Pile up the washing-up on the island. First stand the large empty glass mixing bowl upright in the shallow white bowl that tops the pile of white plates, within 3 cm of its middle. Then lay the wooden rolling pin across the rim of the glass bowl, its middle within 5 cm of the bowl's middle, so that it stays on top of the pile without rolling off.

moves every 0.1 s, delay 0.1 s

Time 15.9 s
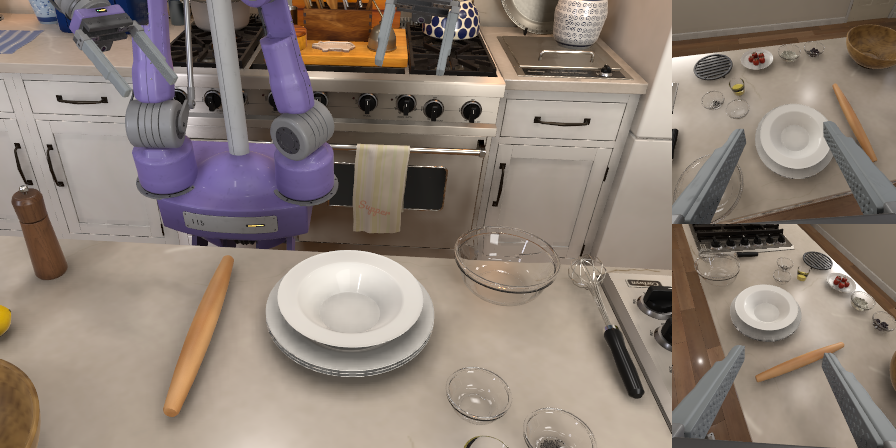C534 R430582462564560451445491417080e395562594 L529571457478562424403492522080e463560562

hold
L504503501500499501500
L510508502500498501495
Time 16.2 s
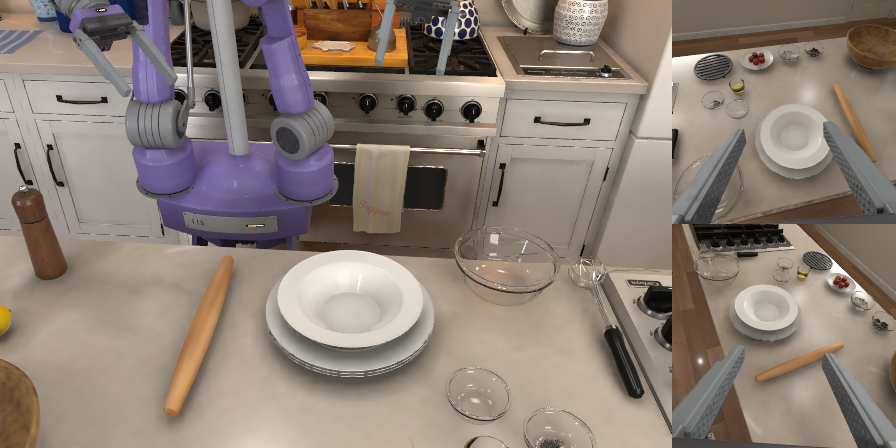C534 R430582462564560451445491417080e395562594 L529572457478561424403492521080e463560562

L517514503500496502500
L524520505500494504495
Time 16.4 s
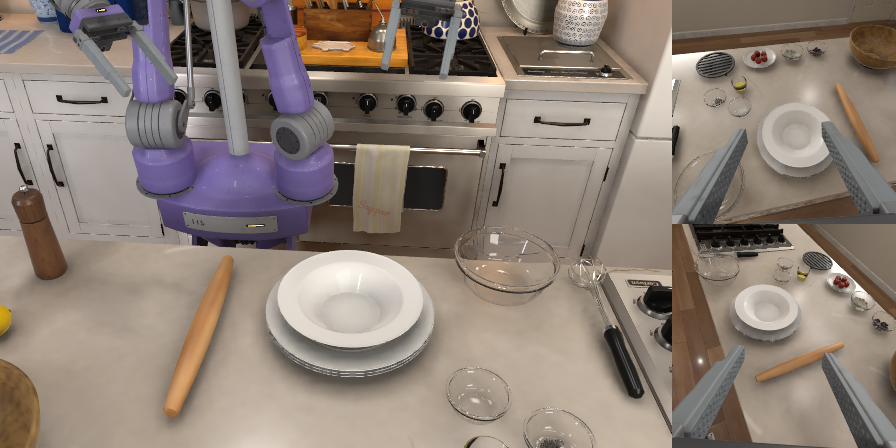C534 R430582462564560451445491417080e395562594 L532574457479561424402491520075e463560562

L531526506500492505500
L537530507500490506495
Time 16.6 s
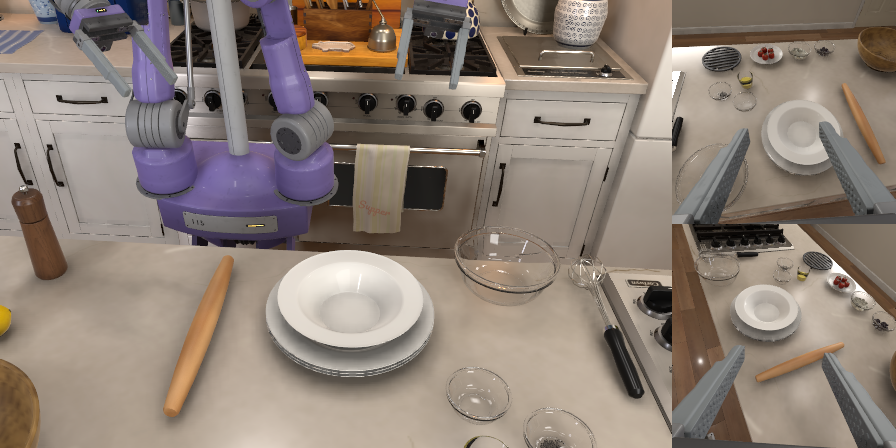C534 R430582462564560451445491417080e395562594 L537578458481560423402487515071e463560561

L540533507500488507500
L540535506500487508496
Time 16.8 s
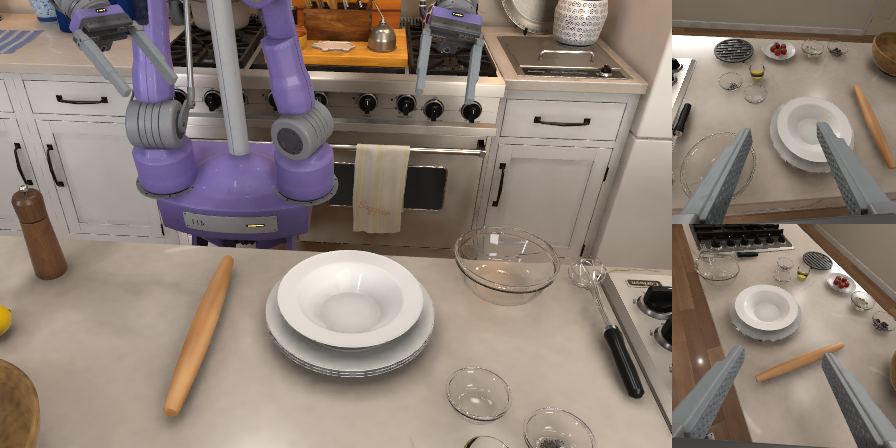C534 R430582462564560451445491417080e395562594 L548587460485559421402481504066e466560558

L540535506501486508500
L540535505501486508495
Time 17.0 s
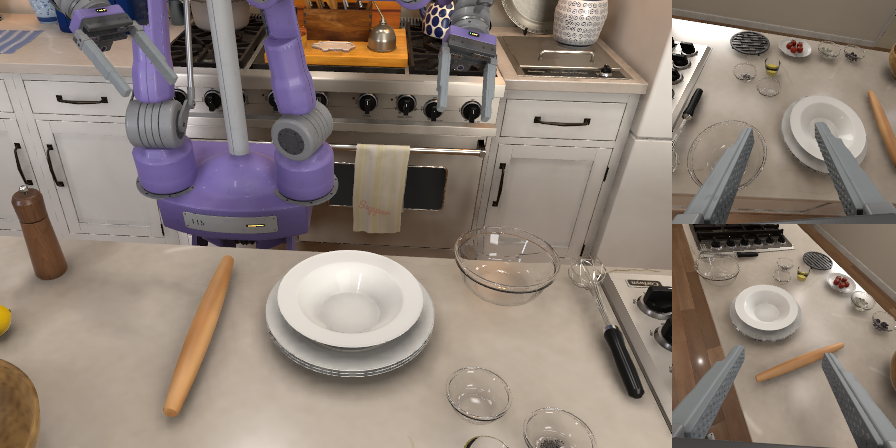C534 R431582462564560451445491417080e395562594 L557595462489558419403474494062e469559555

L540536504500486508500
L539537504500485508496
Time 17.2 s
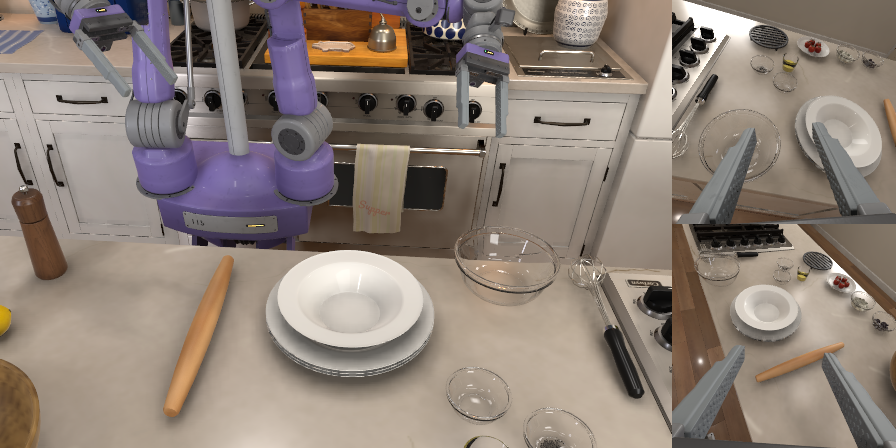C534 R430582462564560451445491417080e395562594 L566603463494557418406468485057e473559553

L538538503501486508500
L537539501501487507495
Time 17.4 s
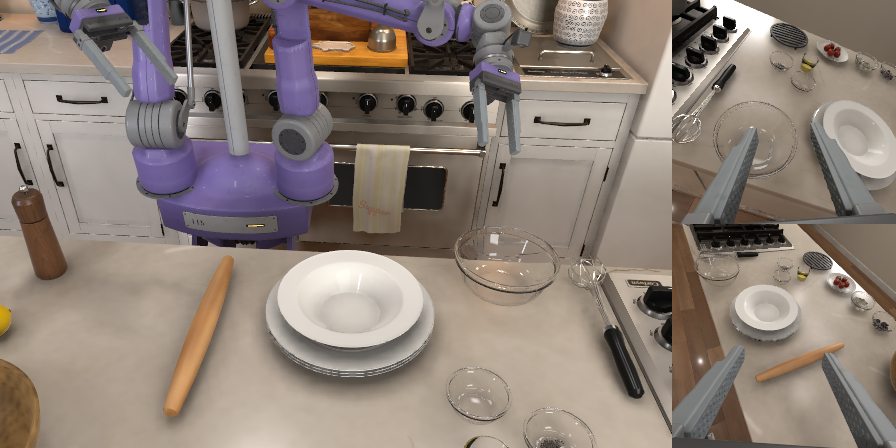C534 R431582462564560451445491417080e395562594 L572609463498557418410464477053e476559552

L536540499501487507500
L534540497501488506497
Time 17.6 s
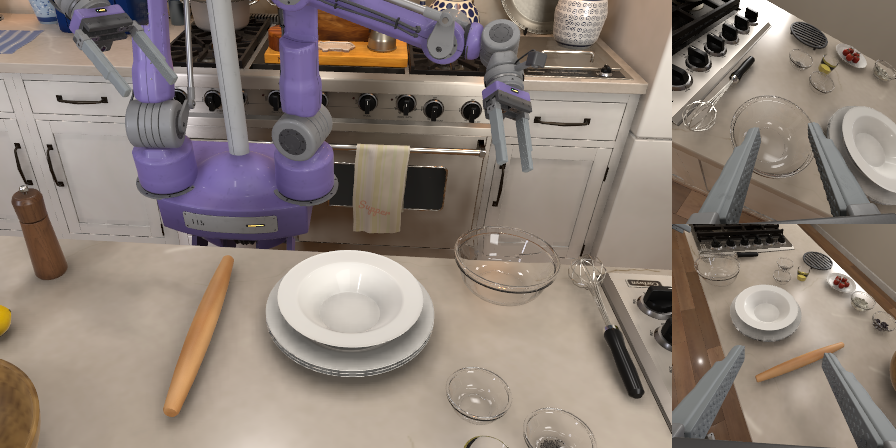C534 R430582462564560451445491417080e395562594 L580618463503557418414459469048e482559550

L529538495500491505500
L522535492500494503500
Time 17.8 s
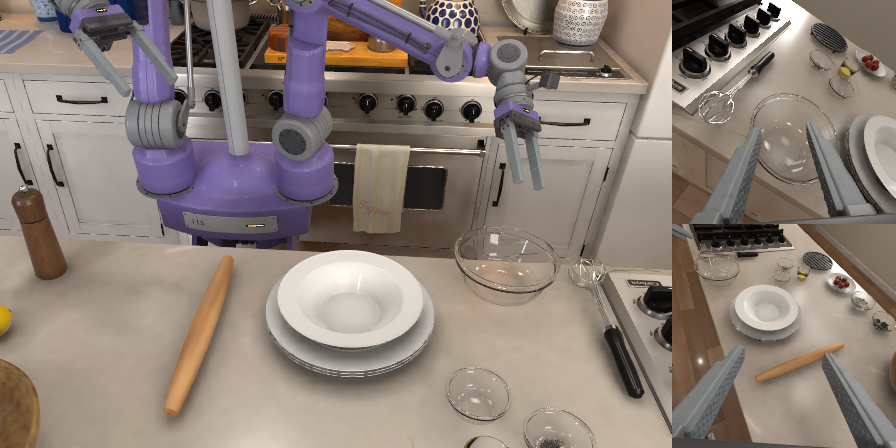C534 R431582462564560451445491417080e395562594 L587627462507558419419455462045e488560547

L515529491501496502500
L508522490
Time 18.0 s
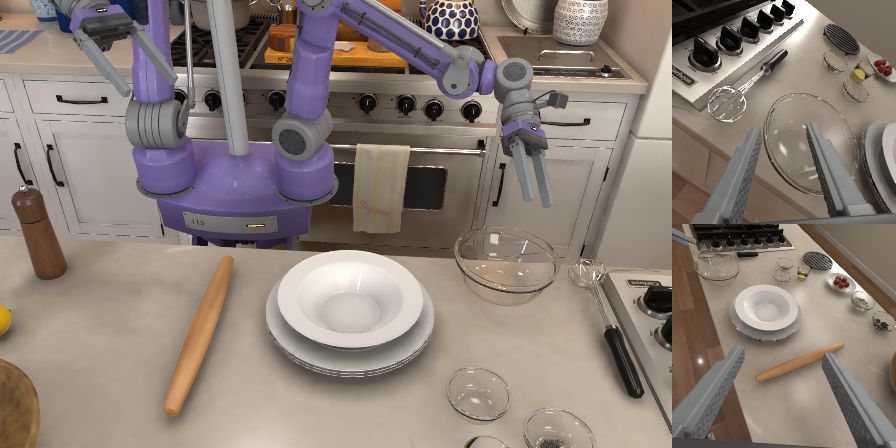C534 R431582462564560451445491417080e395562594 L591634461508558419422453459045e495561544

L503513493
hold
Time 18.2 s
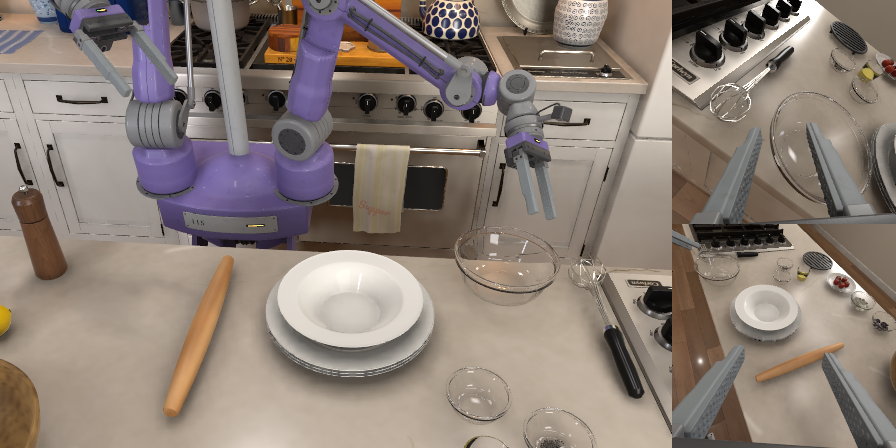C534 R431582462564560451445491417080e395562594 L593638458509558419423453458045e499562543

L500500500
hold
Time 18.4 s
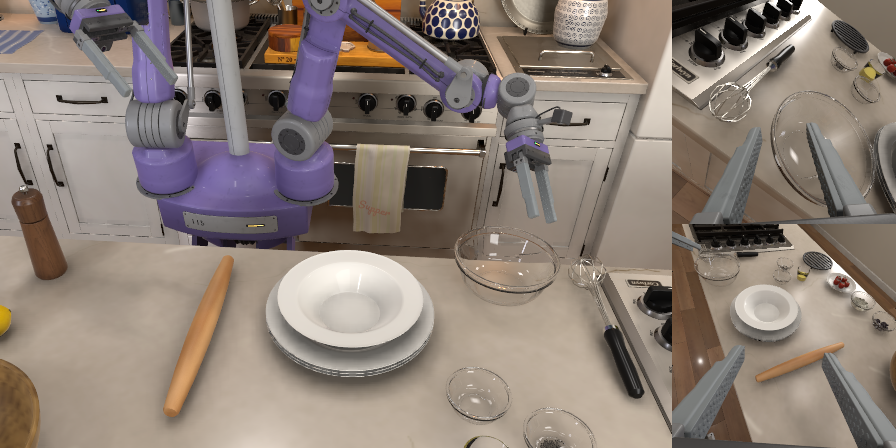C534 R431582462564560451445491417080e395562594 L593639458509558419423453458045e500562542

hold
L501506497
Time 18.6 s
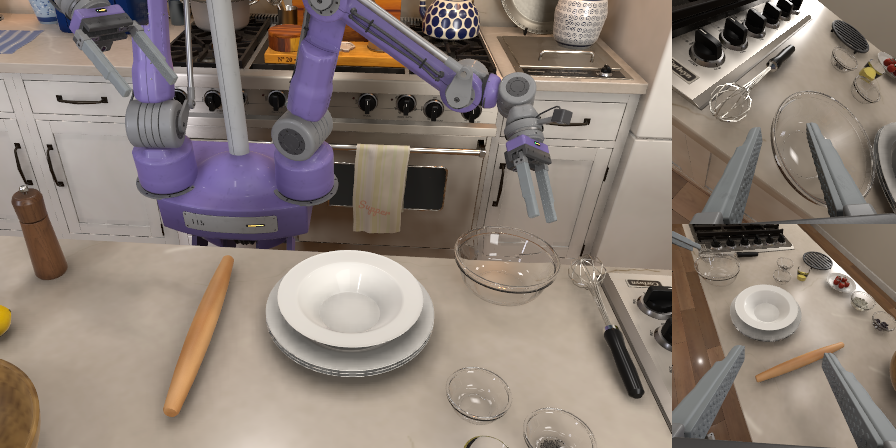C534 R431582462564560451445491417080e395562594 L593639458509558419423453458045e500562542

L503515492500500500492
L503522486
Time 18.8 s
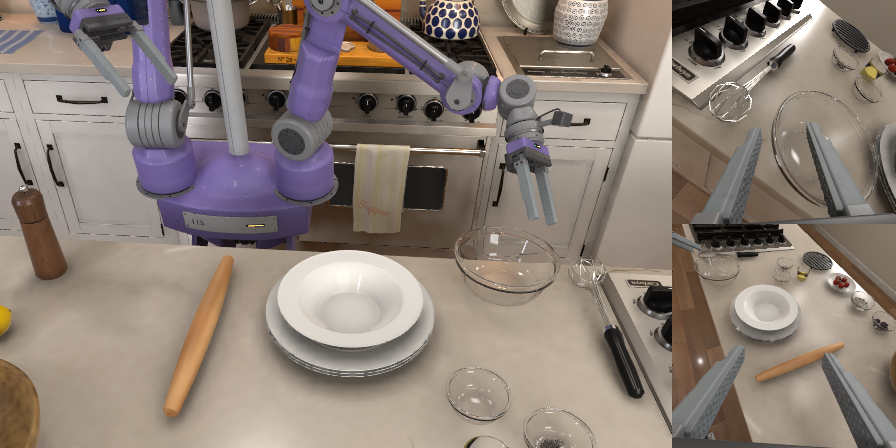C534 R430582463564560451445491417080e395562594 L593642457509558419423453458045e502563541

L503526481
L501524481
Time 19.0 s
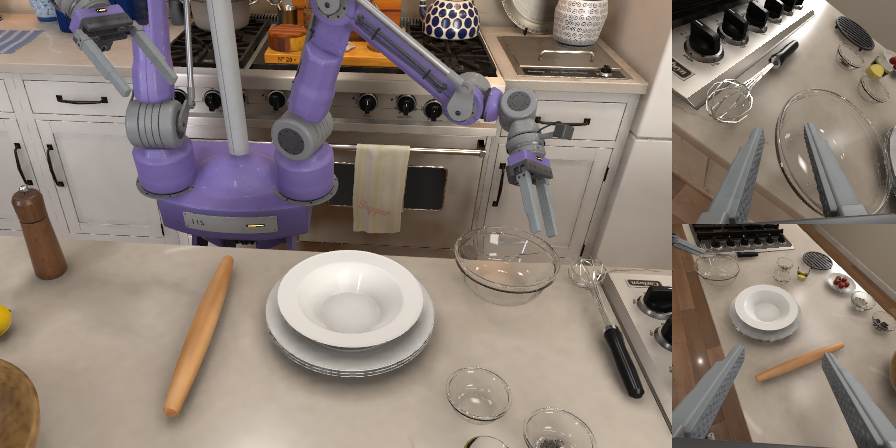C534 R431582462564560451445491417080e395562594 L594647453509558419423453458037e506565538

L500519486500500500463
L499511491
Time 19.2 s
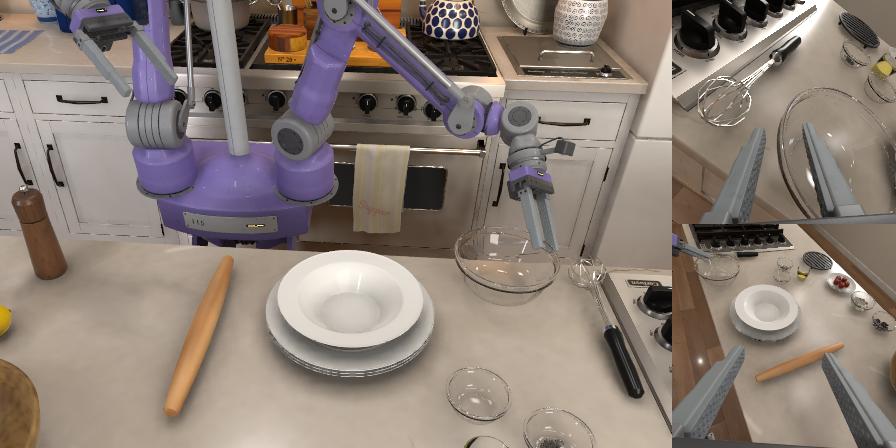C534 R431582462564560451445491417080e395562594 L594652449509558419423453458023e508566536

L500504496
L499501499
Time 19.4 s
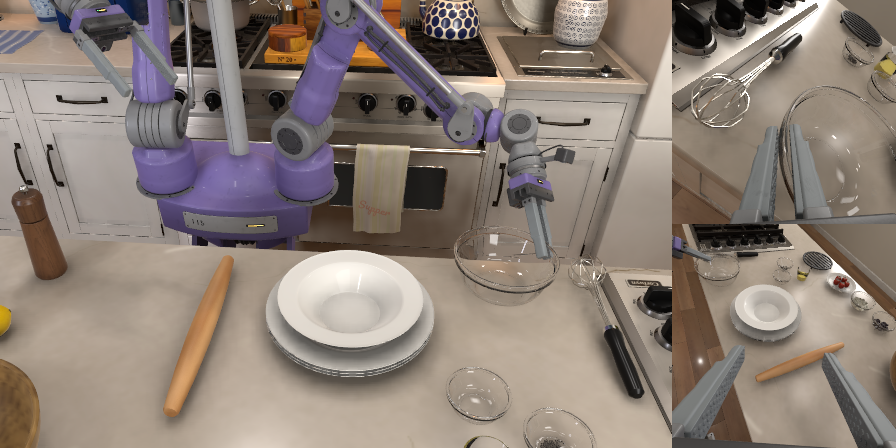C534 R431582462564560451445491417080e395562594 L594653448509558419423453458011e509567536

hold
hold
L500495500
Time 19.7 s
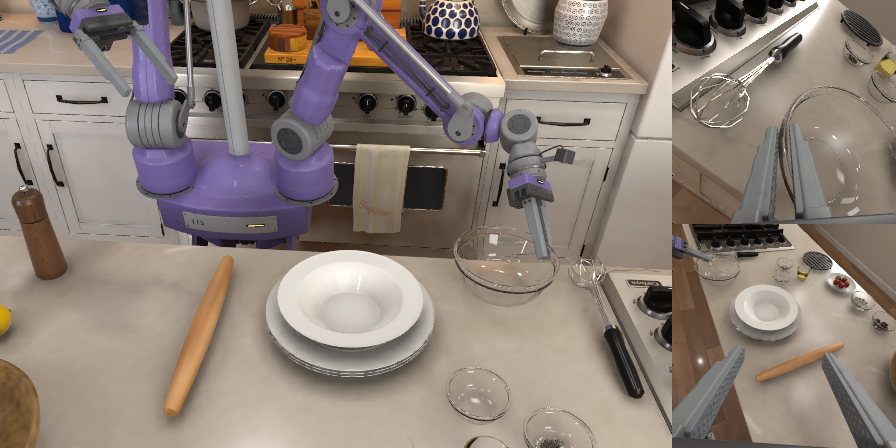C534 R431582462564560451445491417080e395562594 L594653448509558419423453458010e509567536

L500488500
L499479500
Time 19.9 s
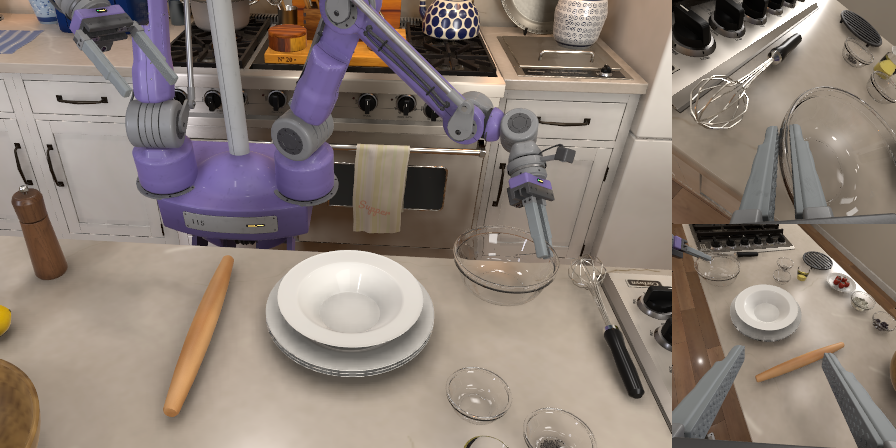C534 R431582462564560451445491417080e395562594 L594651448509558419422453458011e509566536

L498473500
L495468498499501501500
